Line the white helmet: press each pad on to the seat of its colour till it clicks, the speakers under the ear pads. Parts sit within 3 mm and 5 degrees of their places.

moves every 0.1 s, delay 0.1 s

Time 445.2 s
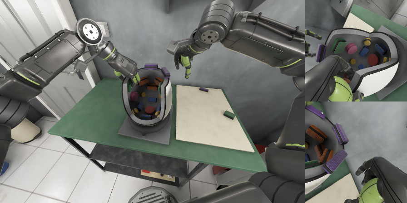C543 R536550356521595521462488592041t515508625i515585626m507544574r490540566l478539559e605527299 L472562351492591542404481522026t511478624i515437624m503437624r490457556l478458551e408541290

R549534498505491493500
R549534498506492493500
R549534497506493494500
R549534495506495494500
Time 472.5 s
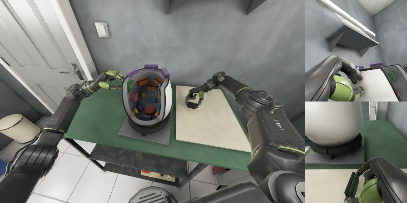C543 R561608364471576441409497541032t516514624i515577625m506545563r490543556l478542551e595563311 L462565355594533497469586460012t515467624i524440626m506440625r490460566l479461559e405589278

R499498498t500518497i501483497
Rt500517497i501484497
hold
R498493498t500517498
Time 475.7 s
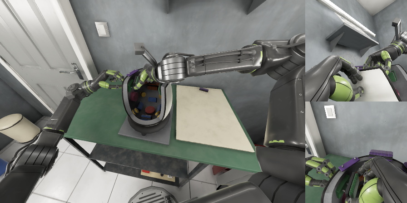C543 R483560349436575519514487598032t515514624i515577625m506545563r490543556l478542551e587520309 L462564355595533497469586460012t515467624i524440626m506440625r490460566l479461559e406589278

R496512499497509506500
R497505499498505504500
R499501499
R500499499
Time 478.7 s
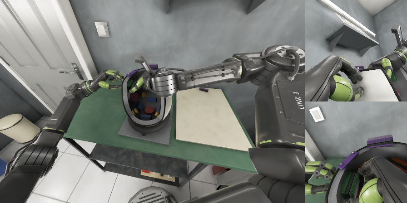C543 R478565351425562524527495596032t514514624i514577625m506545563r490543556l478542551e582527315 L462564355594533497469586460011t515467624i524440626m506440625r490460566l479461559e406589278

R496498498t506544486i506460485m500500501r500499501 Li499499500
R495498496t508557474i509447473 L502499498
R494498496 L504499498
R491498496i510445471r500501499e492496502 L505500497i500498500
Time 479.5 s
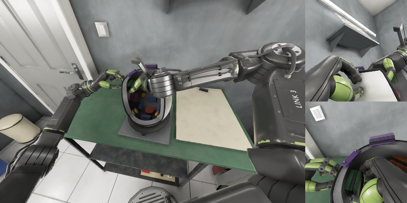C543 R476565349426563524527496596026t510523622i513585623m506545563r490543556l478542551e579526316 L463564355595532498470586460010t515467624i522444623m506440625r490460566l479461559e406590278

R492496501 L508502496500502501500i502492504
Li503491504
Li503490504
L509502495i503489504
R495498501t507531490i506459492 L507502496i503489503
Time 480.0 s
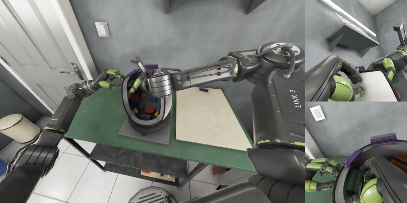C543 R475565349426563524528496596026t508524622i513586622m506545563r490543556l478542551e579526316 L463564355595532497470586459010t515467625i523444624m506440625r490460566l479461559e406589278

R499499499501499500500t502505499i501493500 L503502497i503488503
R501499498t500498500i500502500 L500500498i503488503
R501500500500499500500t500497499i500505499 L500499498
R501500502500500500500t500490500i500507500m500500502r500499501l500499501
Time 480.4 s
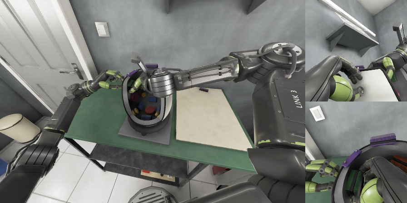C543 R476564349426563524527496596029t508522622i513587623m506545563r490543556l478542551e580526315 L462565355595532496469586460013t515467625i525437626m506440625r490460566l479461559e406589278

R501499503t504485501i501505501m500499506r500499502 Li501498500
R503496502t506487502i502499502r500498506l500499504 Li500501499
R507490499t506495502i503498503m500500506r500499504l501499504 Li499503499
R508484497501499500500t506498501i503497502m500500506r500497504l501499506 Li499504499
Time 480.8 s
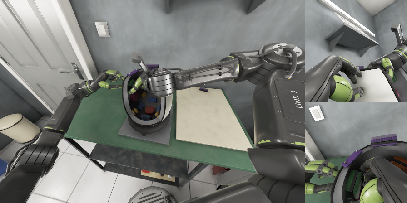C543 R477564350426563524528496596043t510510623i513591624m506544568r490542558l478540552e581526315 L462564355594532496469586460016t515467624i526432627m506440625r490460566l479461559e406589278

R508481498504497498500t505500501i501496501r500499505e510489491 Li499505499
R508479501507495496500t502509500i500489500m500500503r500499505l500499504e510489490 Li499505499
R508475504511493494500t500511500i500489500 Li499504499
R510474508512492493500t499510500i500489500m500500501
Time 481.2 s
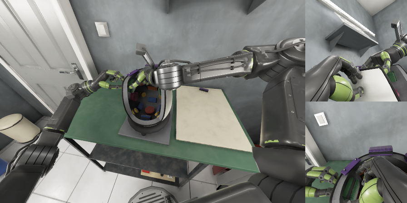C543 R480557350427564524523490597040t516509624i515585626m506544573r490540565l479539558e585522311 L462564355594533496468586460013t515467624i525437626m506440625r490460566l479461559e406589278

R513472512512493494500t499509500i500489500
R519473516510496496500t500507499i501490498m500500499r500501499
R524476519505498499500t500499500i500497500m500499500r500501500e520500487
R528480521501501502500t500501500i500496500m500500501e520502487
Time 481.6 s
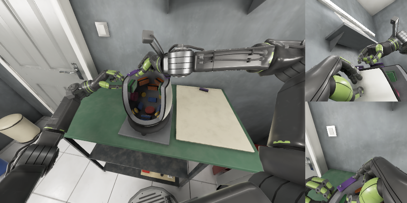C543 R486545356430566529512471595020t515522624i516571625m506544574r490540566l478539559e593521306 L462564355594533496468586460012t515467625i524440625m506440625r490460566l479461559e406589278

R532486523496504506500t502521495i503479494m500500499r500500499l501501498e520507488
R536493525491506508500t500503500i500497500m500501500r500500501l501500500e519510489
R538500526488508509500i499505501e517511490
R538506525488509508500i497513503m500500501r500500501l500500501e514511492
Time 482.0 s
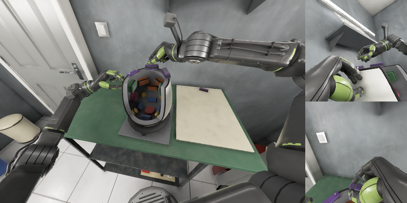C543 R500539367427562528518478596001t516534622i518557622m506544573r490540565l479539558e602523300 L462565355594533496468586460012t515467625i524440625m506440625r490460566l479461559e406589278

R536511523489508505500e511510494
R535514522490507501500e508508496
R538520523491507497500e506509498
R541524525492507495500e505507498
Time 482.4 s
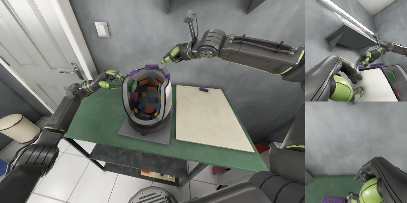C543 R517544378425561526531497595017t515524624i515569625m506544574r490540566l479539559e607527297 L462564355594533496468586460012t515467625i524440625m506440625r490460566l479461559e406589278

R543527525493506493500e503506499
R544529523494505490500e501505501
R544531522494505488500
R543530522495504488500
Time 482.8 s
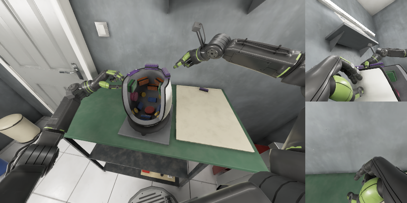C543 R536557389435571525539504592017t515524624i515569625m506544574r490540566l479539559e609530296 L462564355594533496468586460012t515467625i524440625m506440625r490460566l479461559e406589278

R542531521495503487500
R544531520495503485500
R543530519495502485500e490502511
R543530518495502485500e488501512
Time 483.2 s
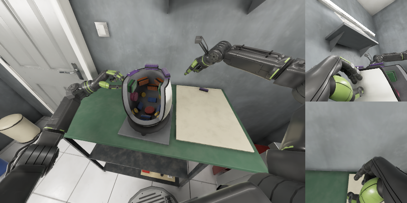C543 R556572399451585521545503589017t515524624i515569625m506544574r490540566l479539559e607534299 L462565355594533496468586460012t515467625i524440625m506440625r490460566l479461559e406589278

R544530517495502484500
R544531517495501484500
R545531516496501483500
R544529514496501483500
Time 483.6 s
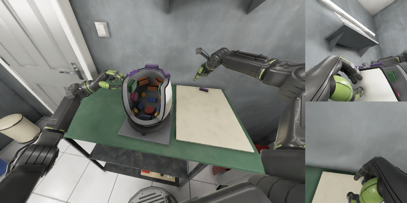C543 R577586407472595514547500588017t515524624i515569625m506544574r490540566l479539559e602536304 L462565355594533496468586460012t515467625i524440625m506440625r490460566l479461559e406589278

R540527512497501484500
R534524510498501486500
R527521508498501488500
R519518505499501491500
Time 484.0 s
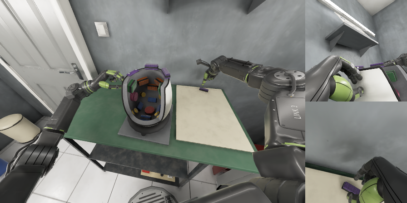C543 R596600413495600509548495588017t515524624i515569625m506544574r490540566l479539559e596542311 L462565355594533496468586460012t515467625i524440625m506440625r490460566l479461559e406589278

R508515501
R501511499
R500504498
hold
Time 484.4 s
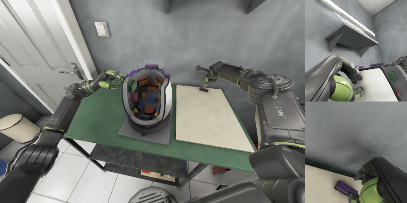C543 R602607415503600507548492587017t515524624i515569625m506544574r490540566l479539559e592547313 L462565355594533496468586460012t515467625i524440625m506440625r490460566l479461559e406589278

hold
hold
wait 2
R498498497
hold
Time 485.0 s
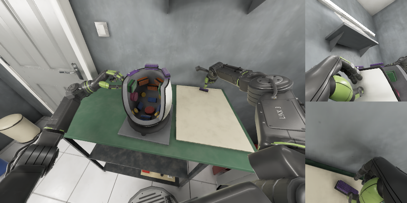C543 R602608415503600508548492587017t515524624i515569625m506544574r490540566l479539559e592547313 L462565355594533496468586460012t515467625i524440625m506440625r490460566l479461559e406589278

R498497498
hold
R499498498
hold
R500504497
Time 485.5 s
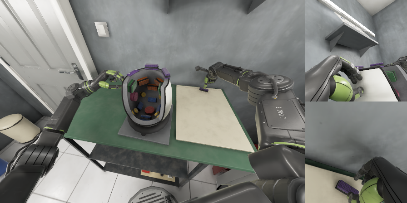C543 R601607415503600508548492587017t515524624i515569625m506544574r490540566l479539559e593547313 L462565355594533496468586460012t515467625i524440625m506440625r490460566l479461559e406589278

R499510497
R499512497500500499500
R499510498t500502500i500498500
R499507498t501506499i501494499m500500499r500500499
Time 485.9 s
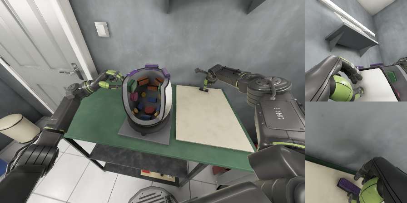C543 R602611414504600507548492587017t515524624i515569625m506544574r490540566l479539559e592549313 L462565355594533496468586460012t515467625i524440625m506440625r490460566l479461559e406589278

R499504498t500502500i500498500m499500500r499500500
R499501498t500504500i500496500m499500500
Rm500500501
Rt500503500i500496500
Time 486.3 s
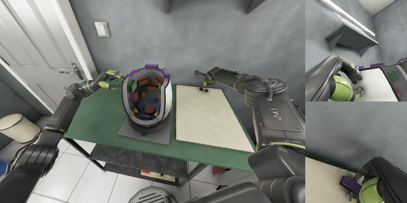C543 R602614414504600507548492587012t515527624i515566625m506544574r490540566l479539559e592550314 L462564355594533496468586460012t515467625i524440625m506440625r490460566l479461559e406589278

Rt501511497i502488497m500500499r500500499
Rt503529489i505471488m500500497r500500497l500500498
Rt505541479i508461478l501500497
Rt504536482i506465481m500500497r500500497
